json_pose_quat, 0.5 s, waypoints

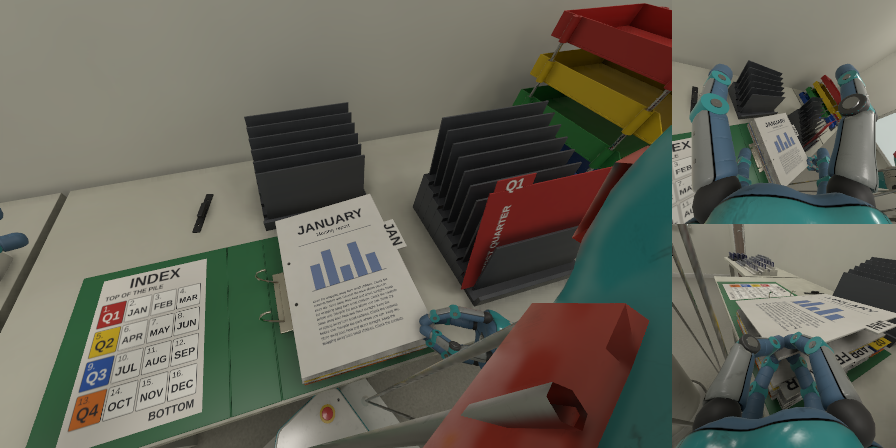R 136 -231 807, 82 57 -11, 40 -69 -61, 2, tips 0 -7 121, 7 0 123, 0 8 122, -7 0 122. L 450 90 1075, 31 -93 -18, 6 -17 98, 126, tips 0 73 123, 73 0 123, 0 -73 123, -73 0 123. Base. Head -40 52. Camera 133 -48 1213, 47 -40 -79, -64 -77 0
{"right": {"position": [0.136, -0.231, 0.807], "rotation": [0.395, -0.743, 0.017, -0.539], "gripper": 0.002, "thumb": [0.000, -0.007, 0.121], "index": [0.007, 0.000, 0.123], "middle": [0.000, 0.008, 0.122], "ring": [-0.007, 0.000, 0.122]}, "left": {"position": [0.450, 0.090, 1.075], "rotation": [0.632, 0.759, 0.123, 0.100], "gripper": 0.126, "thumb": [0.000, 0.073, 0.123], "index": [0.073, 0.000, 0.123], "middle": [0.000, -0.073, 0.123], "ring": [-0.073, 0.000, 0.123]}, "base": [0.000, 0.000, 0.000], "head": [-0.698, 0.906]}

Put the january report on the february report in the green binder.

{"right": {"position": [0.135, -0.231, 0.799], "rotation": [0.400, -0.740, 0.017, -0.540], "gripper": 0.000, "thumb": [0.001, 0.017, 0.103], "index": [-0.032, 0.001, 0.077], "middle": [0.001, -0.029, 0.083], "ring": [0.029, 0.001, 0.083]}}
